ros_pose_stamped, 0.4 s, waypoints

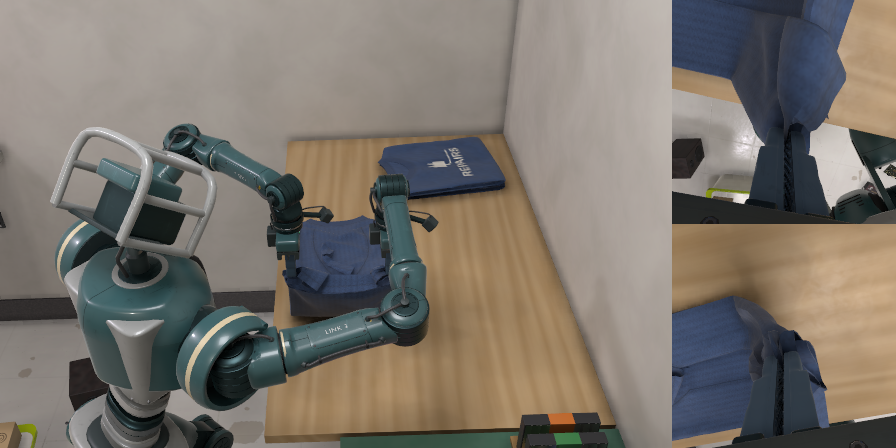R 515 -183 1024, 0 1 -100, -70 -71 -1, 3. L 361 -28 1026, 0 1 -100, -70 -71 0, 3. Base. Camera -437 -996 2079, 56 57 -60, 70 -71 -3
right_pose: {position: {x: 0.5146, y: -0.1833, z: 1.0243}, orientation: {x: -0.925, y: 0.379, z: 0.001, w: 0.004}}
right_gripper: {position: 0.0029}
left_pose: {position: {x: 0.3613, y: -0.0279, z: 1.0265}, orientation: {x: -0.925, y: 0.380, z: 0.003, w: 0.004}}
left_gripper: {position: 0.0034}
base: {forward: 0.0000, left: 0.0000, turn_left: 0.000}

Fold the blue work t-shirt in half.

right_pose: {position: {x: 0.5158, y: -0.1820, z: 1.0238}, orientation: {x: -0.925, y: 0.379, z: 0.002, w: 0.003}}
right_gripper: {position: 0.0052}
left_pose: {position: {x: 0.3624, y: -0.0268, z: 1.0257}, orientation: {x: -0.925, y: 0.379, z: 0.003, w: 0.003}}
left_gripper: {position: 0.0050}
base: {forward: 0.0443, left: 0.0435, turn_left: 0.002}
